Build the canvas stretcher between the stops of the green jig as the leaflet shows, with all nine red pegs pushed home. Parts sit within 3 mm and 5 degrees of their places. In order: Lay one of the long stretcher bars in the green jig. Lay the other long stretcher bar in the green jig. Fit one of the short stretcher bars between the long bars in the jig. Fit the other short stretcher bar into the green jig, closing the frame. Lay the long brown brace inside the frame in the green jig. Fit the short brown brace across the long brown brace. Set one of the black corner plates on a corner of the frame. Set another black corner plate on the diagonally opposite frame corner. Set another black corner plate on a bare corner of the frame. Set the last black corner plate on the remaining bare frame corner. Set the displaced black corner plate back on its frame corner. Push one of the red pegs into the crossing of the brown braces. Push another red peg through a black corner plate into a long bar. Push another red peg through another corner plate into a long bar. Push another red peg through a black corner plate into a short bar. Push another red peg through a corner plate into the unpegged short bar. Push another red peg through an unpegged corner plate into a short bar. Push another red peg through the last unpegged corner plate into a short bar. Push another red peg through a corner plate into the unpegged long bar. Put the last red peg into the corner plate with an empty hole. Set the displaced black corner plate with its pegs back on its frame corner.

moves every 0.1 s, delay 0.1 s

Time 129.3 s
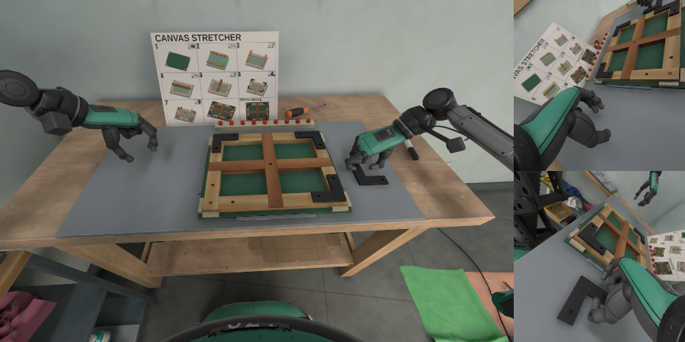C550 R576611345500600500400500493024t517520607i517573608m506543574r490540566l479539560e614563269 L426589340500600500433500426041t515482624i524426625m506425626r490460566l479461559e373535249 E497546

hold
hold
hold
hold
R499505500499501500500
R499511500
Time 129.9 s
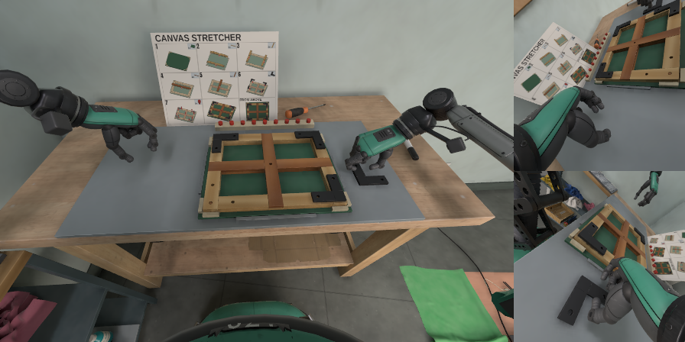C550 R575612345500600500400500494024t517520607i517573608m506543574r490540566l479539560e614563269 L426589341500600500433500426041t515482624i524426625m506425626r490460566l479461559e373535249 E497546

R499514500
R500512500
hold
R500502499
hold
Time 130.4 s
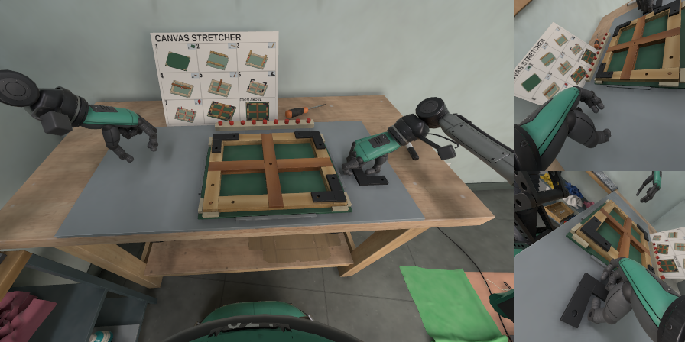C550 R575617345500600500400500494024t517520607i517573608m506543574r490540566l479539560e613565269 L426589341500600500433500426041t515482624i524426625m506425626r490460566l479461559e373535249 E497546

hold
Rt500504500i500497500
Rt500506500i500495500
Ri500495500
Ri500494500
Ri501494500
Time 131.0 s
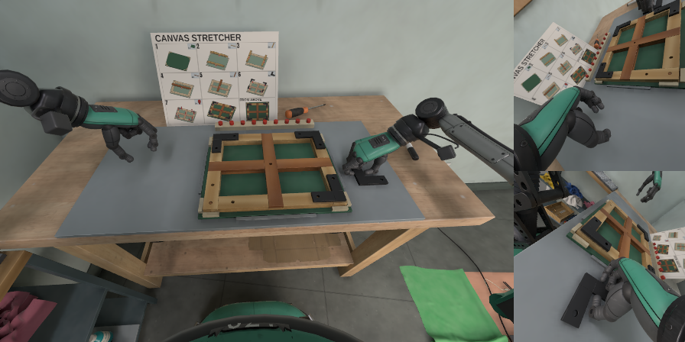C550 R575617345500600500400500494015t517525607i517568608m506543574r490540566l479539560e613565269 L426589341500600500433500426041t515482624i524426625m506425626r490460566l479461559e373535249 E497546

Rt501501500i501494500
Rt500499499i500498499
Rt500503498i500497497m500500498r500500498l500501498
Rt500506497i501495496m500500497r500500497l500500497
Rt500507498i501494497m500500497l501500497
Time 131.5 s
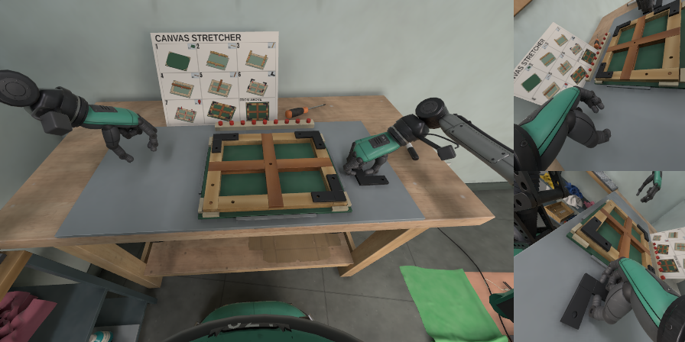C550 R575617345500600500400500494014t517526606i518565607m506543573r490540565l479539559e613565269 L426589340500600500433500426041t515482624i524426625m506425626r490460566l479461559e373535249 E497546

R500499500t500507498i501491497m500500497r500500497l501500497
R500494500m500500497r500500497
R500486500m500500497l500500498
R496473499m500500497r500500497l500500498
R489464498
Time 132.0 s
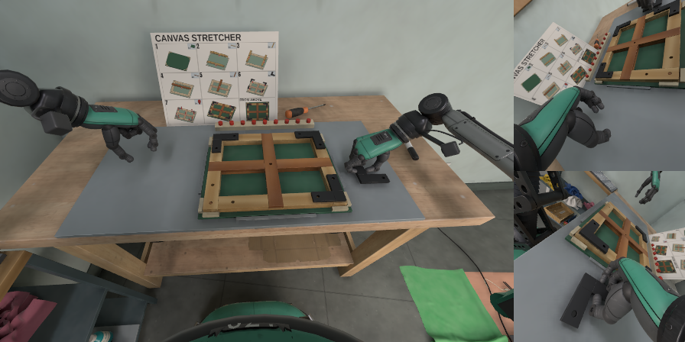C550 R575611345500600500400500494013t517526607i517565608m506544568r490540560l479539554e614563269 L426589340500600500433500426041t515482624i524426625m506425626r490460566l479461559e373535249 E497546

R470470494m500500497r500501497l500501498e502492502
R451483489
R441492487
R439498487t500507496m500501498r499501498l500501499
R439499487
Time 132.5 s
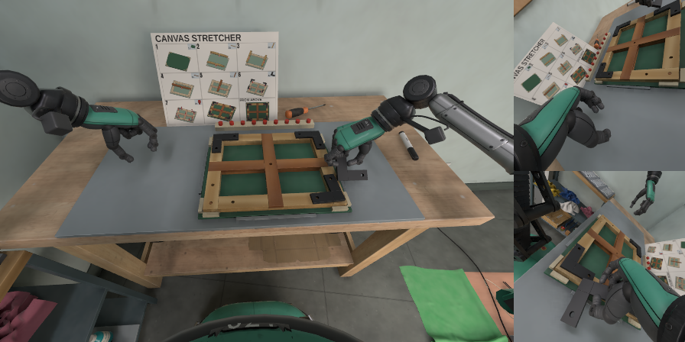C550 R553602340501600500400501494013t517526607i517565608m506544565r490541558l479540552e613563271 L426589341500600500433500426041t515482624i524426625m506425626r490460566l479461559e373535249 E497546

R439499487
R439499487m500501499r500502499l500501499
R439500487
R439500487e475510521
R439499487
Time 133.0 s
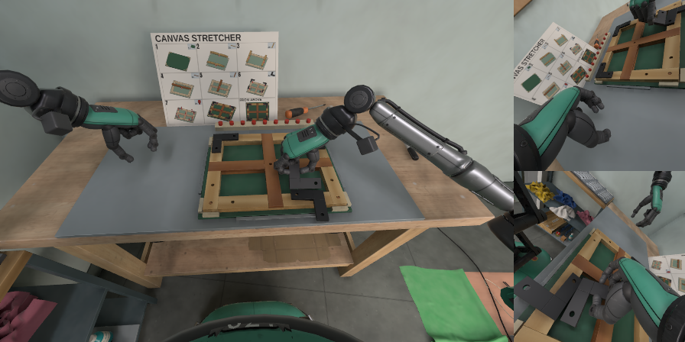C550 R517602333501600499400501494014t517527607i517565608m506545563r490543556l478542551e600571282 L426589341500600500433500426041t515482624i524426625m506425626r490460566l479461559e373535249 E497546

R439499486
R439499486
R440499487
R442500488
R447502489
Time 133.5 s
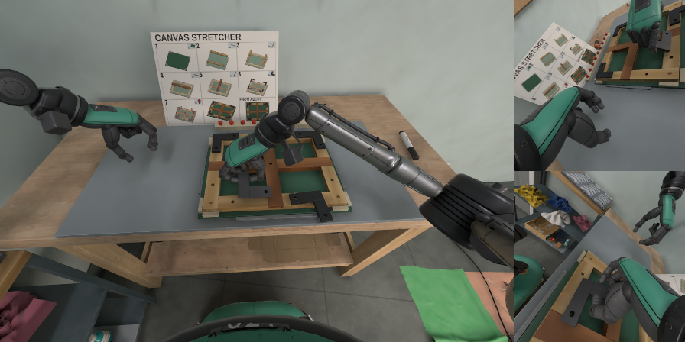C550 R485602326501600499400501494014t517527607i517565608m506545563r490543556l478542551e580575293 L427588340500600500433500426041t515482624i524426625m506425626r490460566l479461559e373535249 E497546

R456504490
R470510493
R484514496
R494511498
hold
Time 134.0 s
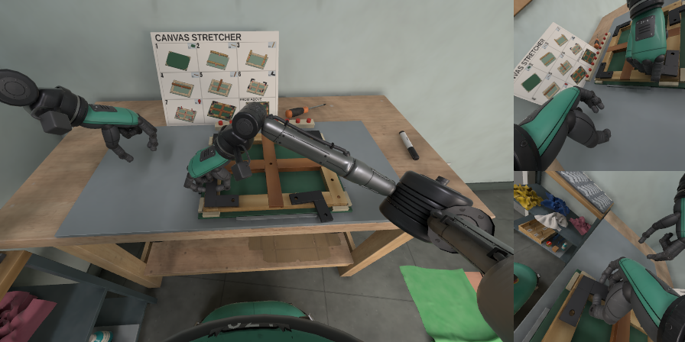C550 R471607323501600499400501494014t517527607i517565608m506545563r490543556l478542551e569577295 L427588340500600500433500426041t515482624i524426625m506425626r490460566l479461559e373535249 E497546

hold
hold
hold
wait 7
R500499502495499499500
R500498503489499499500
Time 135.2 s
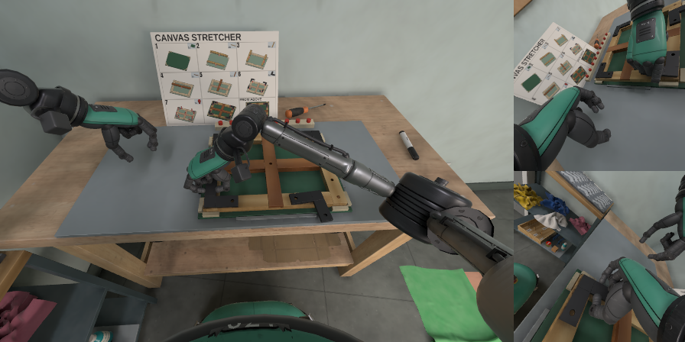C550 R471607323501600499400500494014t517527607i517565608m506545563r490543556l478542551e568577295 L426588340500600500433500426041t515482624i524426625m506425626r490460566l479461559e373535249 E497546

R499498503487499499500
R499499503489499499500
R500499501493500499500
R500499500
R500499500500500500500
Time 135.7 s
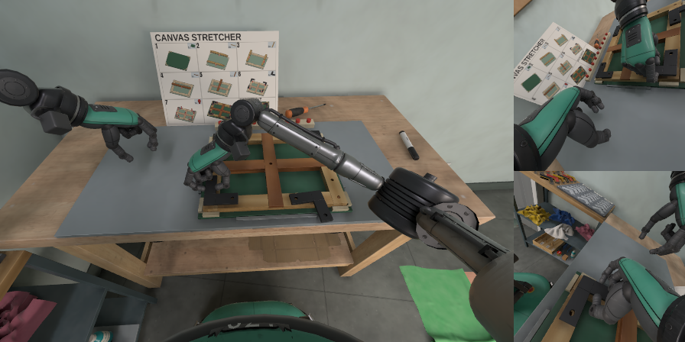C550 R471607324502598481400501493014t517527607i517565609m506545563r490543556l478542551e564577296 L427588340500600500433500426041t515482624i524426625m506425626r490460566l479461559e373535249 E497546

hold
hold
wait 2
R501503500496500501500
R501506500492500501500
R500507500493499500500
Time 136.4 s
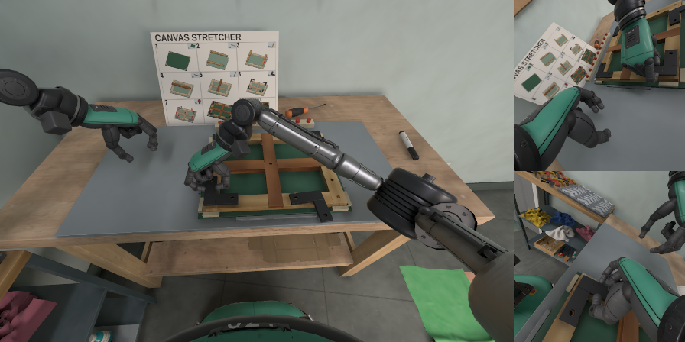C550 R471608324501597476400500493014t517527607i517565609m506545563r490543556l478542551e563577296 L426588340500600500433500426041t515482624i524426625m506425626r490460566l479461559e373535249 E497546

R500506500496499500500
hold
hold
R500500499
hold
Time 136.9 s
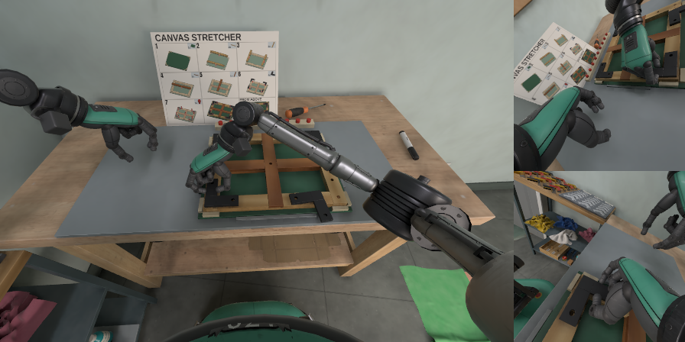C550 R471609324502596472400499492014t517527607i517565609m506545563r490543556l478542551e562578296 L426588340500600500433500426041t515482624i524426625m506425626r490460566l479461559e373535249 E497546

hold
R500500500
Rt499505498i501493497
Rt500502499i501498499
Rt500499500i500501500
Rt500498500
Rt500497500i500502500
Rt499496500i499505500m500500501r500499501l500500501
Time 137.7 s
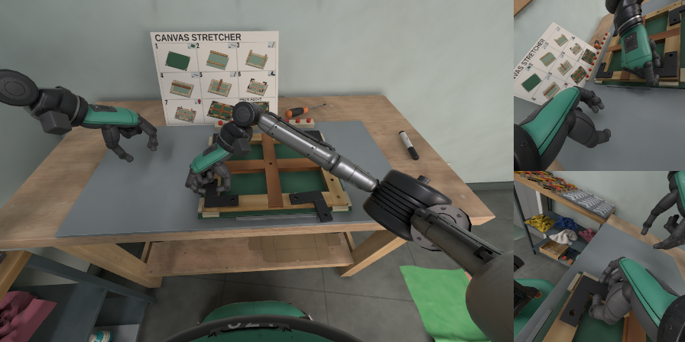C550 R471609324502596472400499492015t517526607i517566608m506545563r490543556l478542551e562578296 L426588340500600500433500426041t515482624i524426625m506425626r490460566l479461559e373535249 E497546

Rt499494500i499508500m500499505r500498504l500498504
Rt499496499i499506499m500498507r500499503l500499503
Rm500498508r500498506l501498505
Rm500500506r500499504l500500503
R500499500m500500504r500500504l500500503
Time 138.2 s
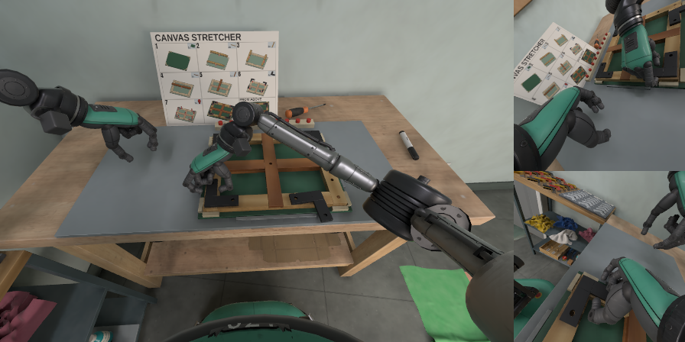C550 R471609324502596472400499492024t516520606i516573608m506543572r490541562l478540556e562578296 L426588340500600500433500426041t515482624i524426625m506425626r490460566l479461559e373535249 E497546

R500494500r500500502l500500502
R501487500500499500500m500500502r500500502
R508475499501494501500m500500501r500500502
R517468498502487502500r500500502l501500501
R529476498503478503500
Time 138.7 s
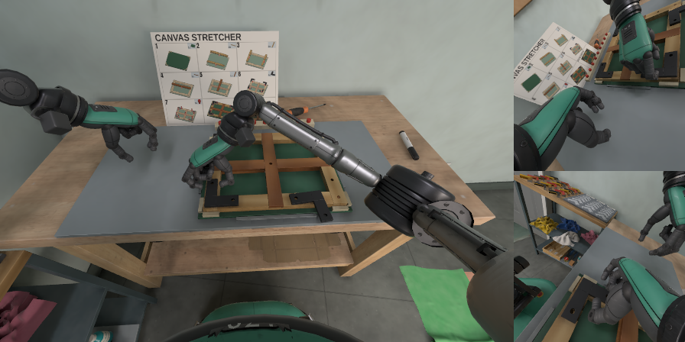C550 R474600323503597474401498483024t516520606i516574608m506543574r490541565l478540558e564575298 L427588340500600500433500426041t515482624i524426625m506425626r490460566l479461559e373535249 E497546

R539489497503469504500
R545497497503465505500l500499501e514492502
R546499497504464505500
R546500497504464505500e516488502
R545500496504464505500e521480504
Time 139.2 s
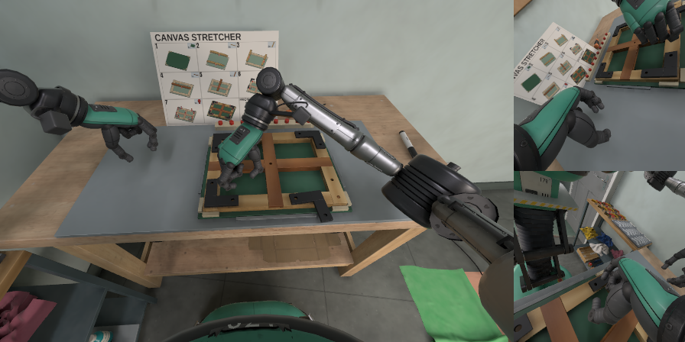C550 R497597322506599485430494429024t516520606i516574608m506543574r490541566l478539560e571570299 L426588340500600500433500426041t515482624i524426625m506425626r490460566l479461559e373535249 E497546

R546500496504464505500e525473505
R547501496504464504500e526470503
R547501496503464504500e525469501
R545501496503465504500e525469499
R541505497503469504500e523473497
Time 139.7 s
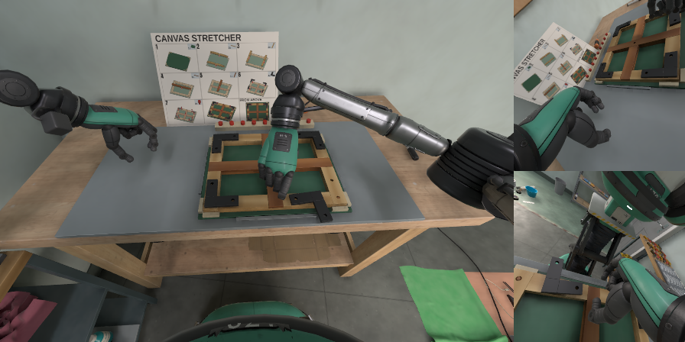C550 R520598320504600497487497401024t516520606i516574608m506543574r490541566l478539560e585555300 L426589341500600500433500426041t515482624i524426625m506425626r490460566l479461559e373535249 E497546

R535510497502473504500e520478495
R524517498501482502500e513486496
R513520499501491501500e505491499
R504513500
R501504500500499500500
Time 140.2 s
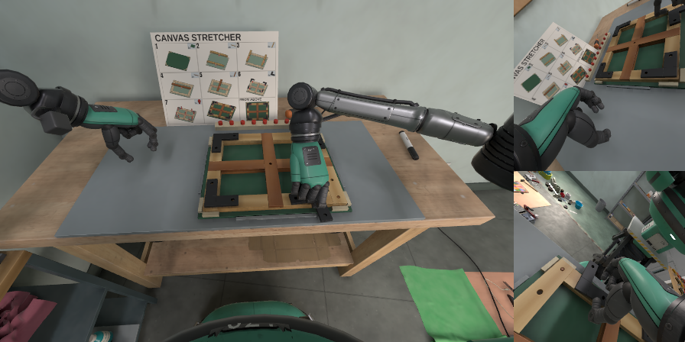C550 R531605320500600500516500401024t516520606i516574608m506543574r490541566l478539560e591548298 L426588340500600500433500426041t515482624i524426625m506425626r490460566l479461559e373535249 E497546

hold
hold
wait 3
R499505500
R499511500501500499500
R499513500
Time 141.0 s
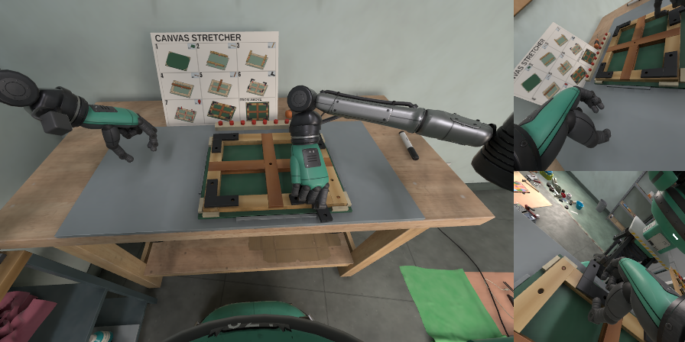C550 R531606320500600500516500401024t516520606i516574608m506543574r490541566l478539560e590549298 L426589340500600500433500426041t515482624i524426625m506425626r490460566l479461559e373535249 E497546

R499511500
R500506500
R500502500
hold
hold
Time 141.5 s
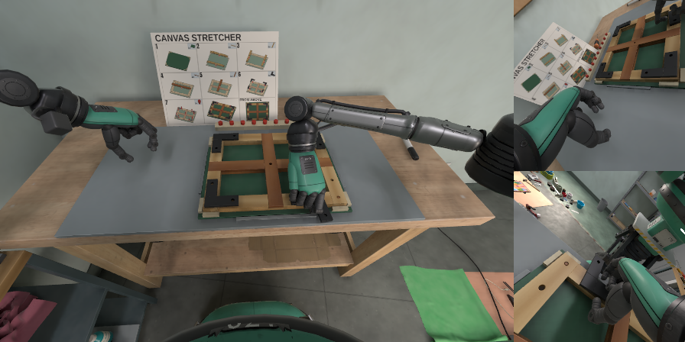C550 R531610320501600501516501401024t516520606i516574608m506543574r490541566l478539560e590550298 L426589340500600500433500426041t515482624i524426625m506425626r490460566l479461559e373535249 E497546

Rt500502500i500497500
Rt501504500i501495500
hold
Rt501504500i501495500
Ri500495500
Rt500502500i500495500
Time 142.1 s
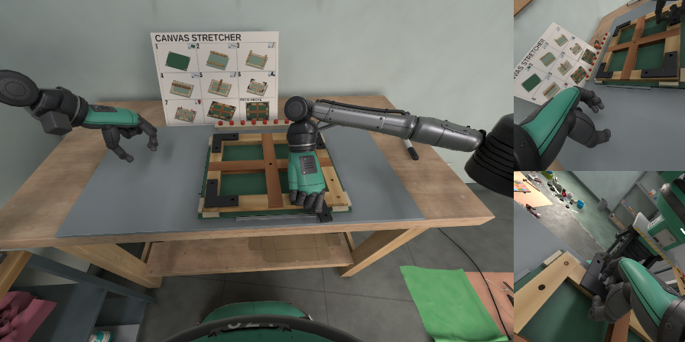C550 R531610320501600501516501401016t517524606i518567608m506543574r490541566l478539560e590550298 L426589340500600500433500426041t515482624i524426625m506425626r490460566l479461559e373535249 E497546

Rt500502500i500495500
Rt499500500i500499499
Rt500503499i501497498m500500498r500500498l501501498
Rt500506498i501494497m500500497r500500497
R500499500m500500497l501501497
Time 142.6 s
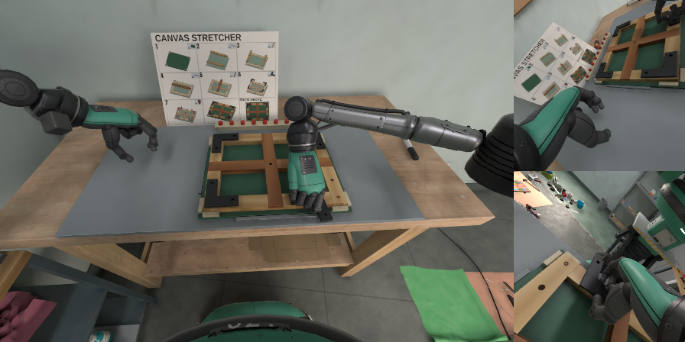C550 R531610320501600501516501401014t517525606i518565608m506543574r490541566l478539559e590550298 L426589340500600500433500426041t515482624i524426625m506425626r490460566l479461559e373535249 E497546

R500494499t501507498i501491497m500500497r500500497e501494501
R501489500500502500500t501507497m500500497r500500497l500500498e502489501
R504485502500510500500m500500497r500500497l500500498e509485497
R508484503500518500500m500500497r500500497l500500498e514489493
R512488504500526500500e521494487
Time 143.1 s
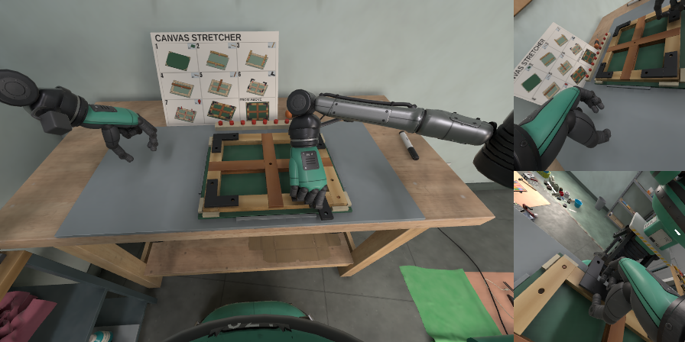C550 R532606320501600501506501400013t518527607i517565608m506543568r490541561l479540555e593545297 L427589340500600500433500426041t515482624i524426625m506425626r490460566l479461559e373535249 E497546

R514493505500532500500m500500497r500501497l500501498e525498483
R515497506500534501500e526499480
R515499506500534501500m500500497r500501498l500501498e525503478
R515499506500534500500
R514500505500534500500m500501498r499501498l500501498
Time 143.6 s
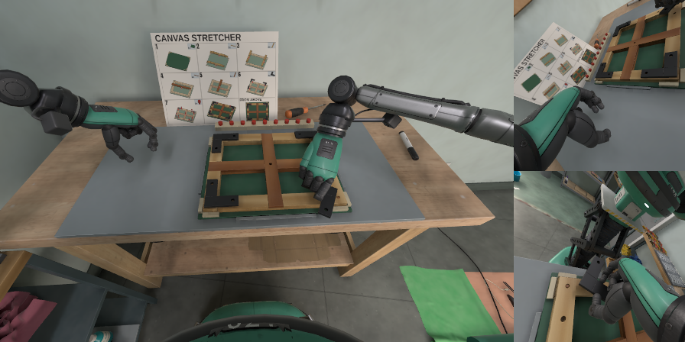C550 R539603323501600501450501413013t518527607i517565608m506544564r490542557l478541552e606546287 L426589341500600500433500426041t515482624i524426625m506425626r490460566l479461559e373535249 E497546

R514499505500533500500
R514500505500533501500
R515501506500533501500
R514502506501532500500
R513503505501529500500
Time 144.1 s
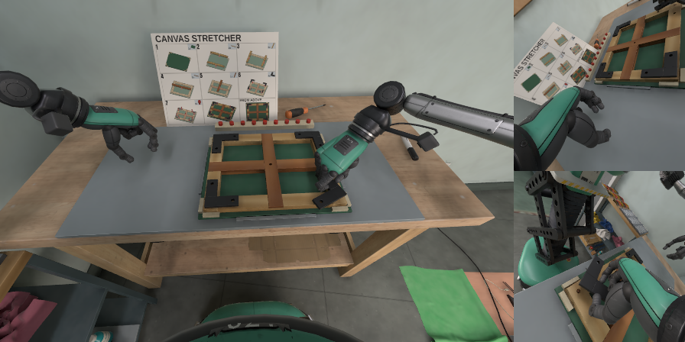C550 R547603326500600500409500459013t518527607i517565608m506545563r490542556l478542551e617545272 L426589341500600500433500426041t515482624i524426625m506425626r490460566l479461559e373535249 E497546

R511505504500525500500
R508509503500519500500
R505511502500512500500
R502507500500506500500
hold
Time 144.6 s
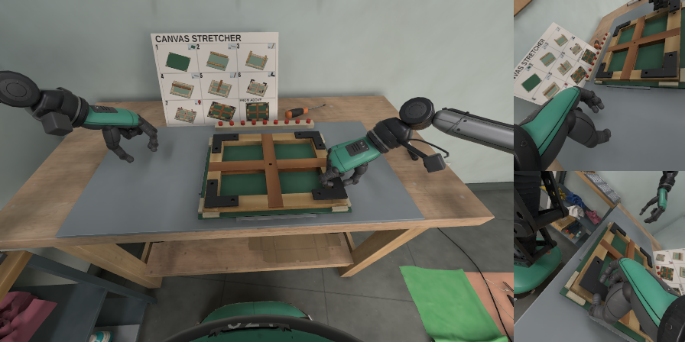C550 R552608328500600500400500494013t518527607i517565608m506545563r490542556l478542551e621544265 L426589341500600500433500426041t515482624i524426625m506425626r490460566l479461559e373535249 E497546

R500500500
hold
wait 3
R500502500498498500500
R500504500497497500500
R500506500497498500500
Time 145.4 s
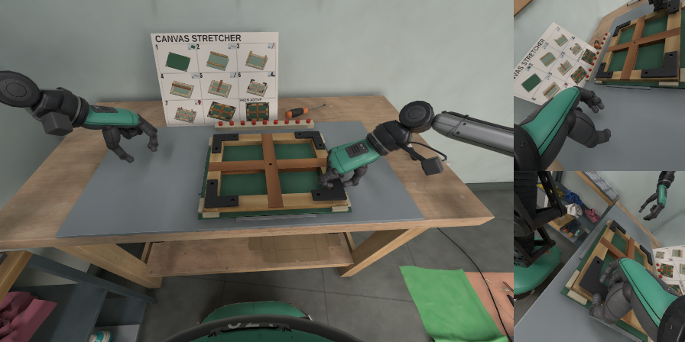C550 R552609328501600498400500492013t518527607i517565608m506545563r490542556l478542551e620545267 L426589341500600500433500426041t515482624i524426625m506425626r490460566l479461559e373535249 E497546

R500505500499499500500
R500503500
Rt499507497i502491496m500501500r500501500
hold
hold
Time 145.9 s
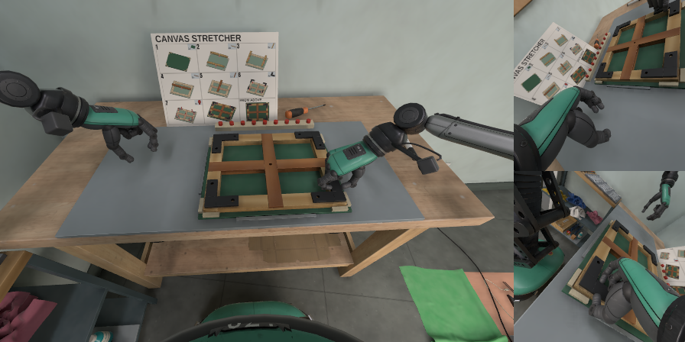C550 R552610328501600497400500491013t518527607i517565608m506545563r490542556l478542551e620546267 L426589341500600500433500426041t515482624i524426625m506425626r490460566l479461559e373535249 E497546

Rt499505497i501493497
Rt500502499i500497499
Rt501499500i499500500
Rt501498500i500501500
Rt500497500i500502500
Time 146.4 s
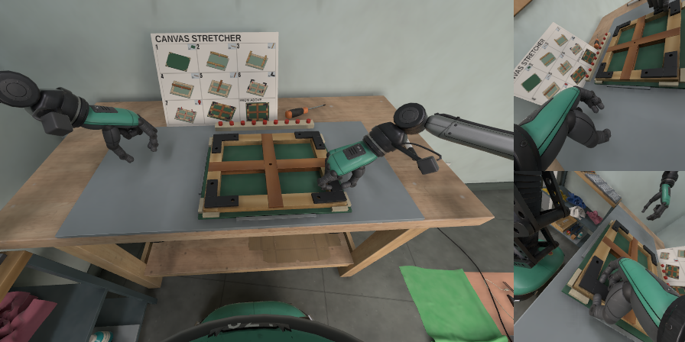C550 R552610328501600497400500491015t517526607i517566609m506545563r490543556l478542551e620546267 L426589341500600500433500426041t515482624i524426625m506425626r490460566l479461559e373535249 E497546

Rt500497500i500503500
Rt499495500i499507500m500499502r500499501l500499501
Ri499506499m500498506r500500503
Rm500498507r500499504l501498505
Rm500499507r500500505l501499503
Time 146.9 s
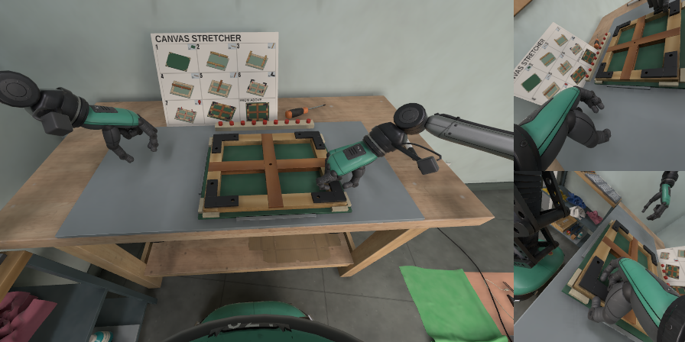C550 R552610328501600497400500491023t517520607i517573608m506544567r490542558l478541552e620546267 L426589341500600500433500426041t515482624i524426625m506425626r490460566l479461559e373535249 E497546

R500499500m500500505r500498506l501499506
R500494500m500500504r500500504e500496501
R499488501500501500500r500500502l500499504e501494500
R493481510500505500500r500500502e497495507
R486478523500510500500
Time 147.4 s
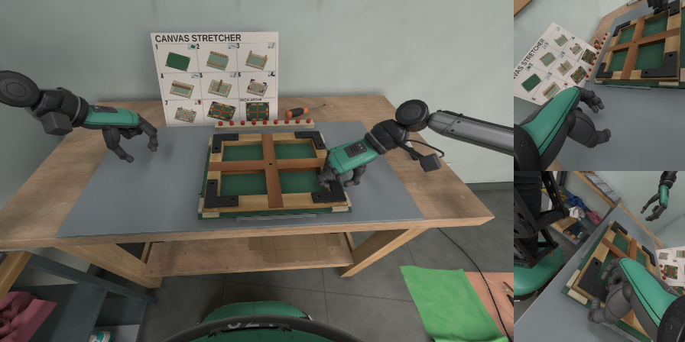C550 R551607329500600497400500492024t517520607i516573608m506543574r490542564l478539559e620544268 L426589341500600500433500426041t515482624i524426625m506425626r490460566l479461559e373535249 E497546

R477484538501517500500
R471494549501522499500r500499501l501500500
R468499554501524499500
R467500555501525500500e473500534
R467500554502526500500e470496534
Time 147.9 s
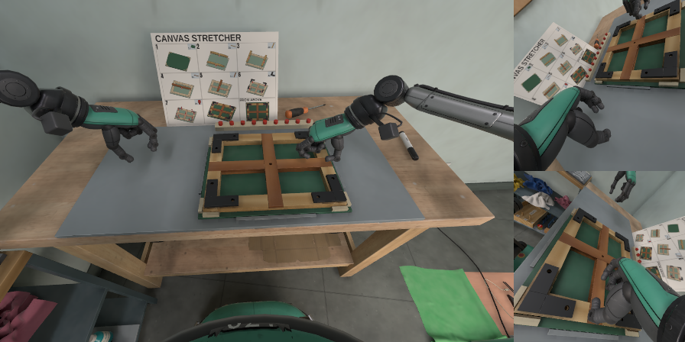C550 R538601351500600497404501527024t517520607i516573608m506543574r490540566l479539559e609544284 L426589340500600500433500426041t515482624i524426625m506425626r490460566l479461559e373535249 E497546

R467500554502526499500e466496533
R467500555502525499500e461497532
R467500555502525500500e456496531
R467500555502525500500e450496530
R468501553502525499500e445497526
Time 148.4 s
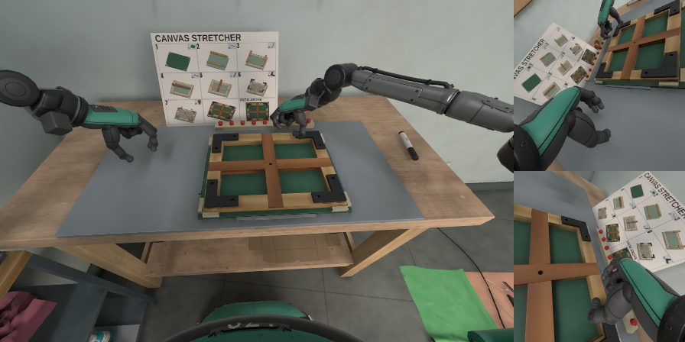C550 R520602380499600498426501567024t517520607i516573608m506543574r490540566l479539559e586542301 L426589341500600500433500426041t515482624i524426625m506425626r490460566l479461559e373535249 E497546

R471503548502522499500e443500521
R475505541503519499500
R484512527502513499500
R492516515502507499500
R498512506
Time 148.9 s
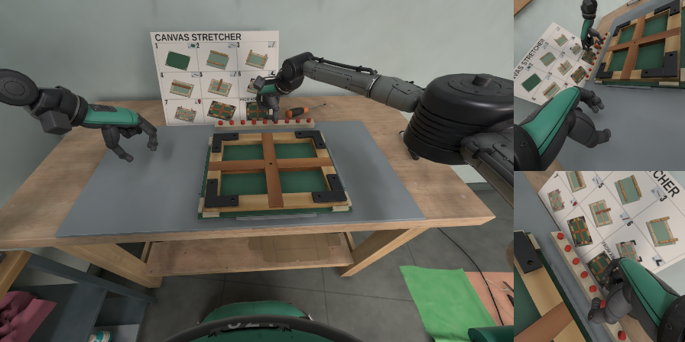C550 R508605401500600499451501587024t517520607i516573608m506543574r490540566l479539559e562545308 L427588340500600500433500426041t515482624i524426625m506425626r490460566l479461559e373535249 E497546

R500504502501501500500
hold
hold
hold
hold
hold
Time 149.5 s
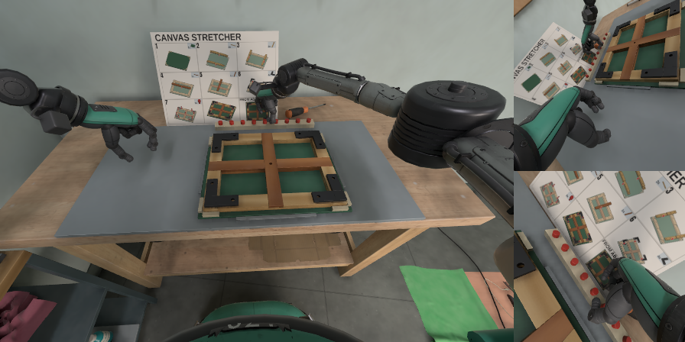C550 R508607402500600500453500588024t517520607i516573608m506543574r490540566l479539559e561545308 L426588340500600500433500426041t515482624i524426625m506425626r490460566l479461559e373535249 E497546

R501503500t500506499i500495500
R501507500
R500509499i500495500
R500508499i500497500
R501507500
R501506500t500501500i500499500
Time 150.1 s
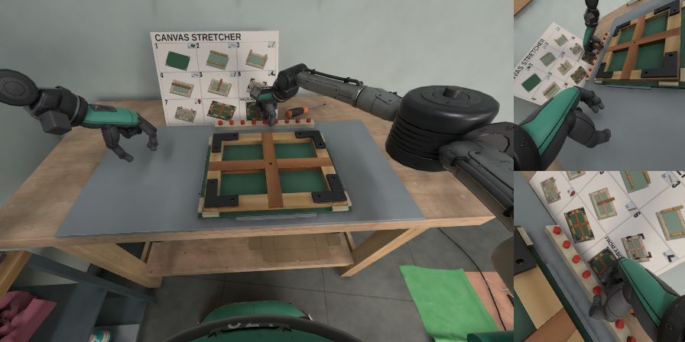C550 R508610402500600500453500588015t517526606i517568608m506543574r490540566l479539559e560547308 L426588340500600500433500426041t515482624i524426625m506425626r490460566l479461559e373535249 E497546

Rt500499500i500497499
R500501500t501500500i500499500
Rt500501500i500498500
Rt500501500i500501500
Rt500502500i500498500
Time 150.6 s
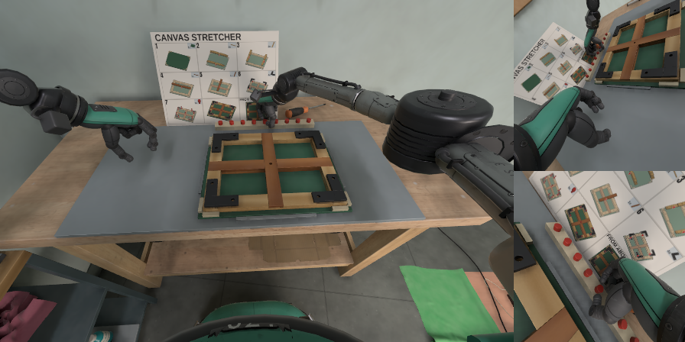C550 R508612402500600500453500588013t517527606i517566608m506543574r490540566l479539559e560548308 L426588340500600500433500426041t515482624i524426625m506425626r490460566l479461559e373535249 E497546

Rt500504500i500495500
Rt500504500
Rt500504500i500495500
Ri500495500
Rt500502500i500495500
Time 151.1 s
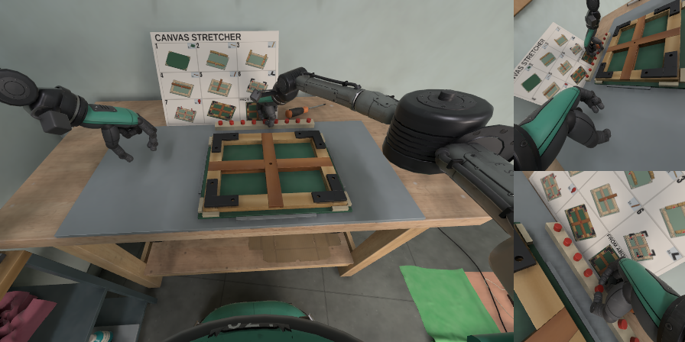C550 R508612402500600500453500588005t517531606i518560608m506543574r490540566l479539559e560548308 L426588340500600500433500426041t515482624i524426625m506425626r490460566l479461559e373535249 E497546

Rt500499500i500498499
Rt501504498i501496497m500500498r500500498l500500498
Rt502509496i502492495m500500497r500500497
Rt502510495i502491495m500500497r500500497l501500497
R500498499t501511495i502489494m500500497r500500497
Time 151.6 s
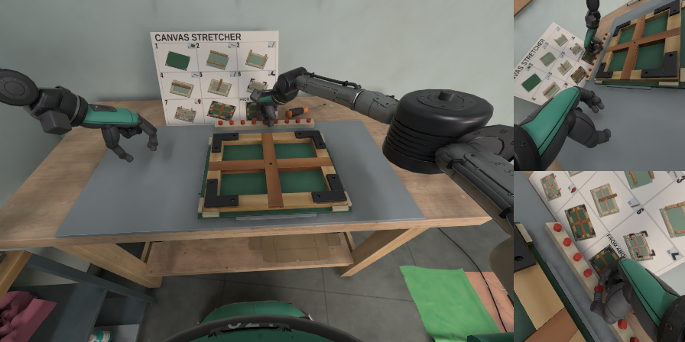C550 R508612402500600500453500588004t518533606i519559608m507543571r490540563l479539557e560548308 L426588340500600500433500426041t515482624i524426625m506425626r490460566l479461559e373535249 E497546

R500491499m500500497r500500497l501501497
R500481499i502488494m500500497r500500497
R500471493m500500497r500500497l500500498
R501467483500499501500m500500497r500501497l500500498e528477498
R503476465500496500500
